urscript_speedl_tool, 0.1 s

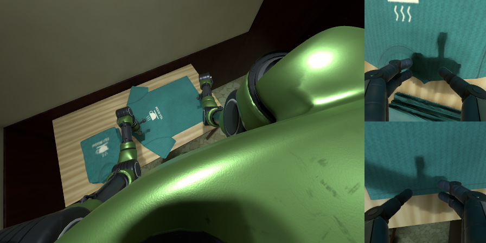R 182 912 539, -4 100 7, -49 -8 87, 44, tips 0 -31 145, 12 30 147, -12 30 147. L -335 894 291, -11 97 20, 48 23 -85, 44, tips 0 31 145, 12 -30 147, -12 -30 147. Base. Camera 975, 0 93 36, 100 0 0

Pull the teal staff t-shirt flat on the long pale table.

speedl(in_tool([-0.011, -0.034, 0.022, 0.00, 0.00, 0.00]), a=5) # right
rq_move(165) # right
set_thumb([0.000, 0.000, 0.000]) # right
set_index([0.000, 0.000, 0.000]) # right
set_middle([0.000, 0.000, 0.000]) # right
speedl(in_tool([-0.030, 0.063, 0.025, -0.15, -0.01, 0.03]), a=5) # left
rq_move(164) # left
set_thumb([0.000, 0.000, 0.000]) # left
set_index([0.000, 0.000, 0.000]) # left
set_middle([0.000, 0.000, 0.000]) # left
set_base([0.000, 0.000, 0.00])
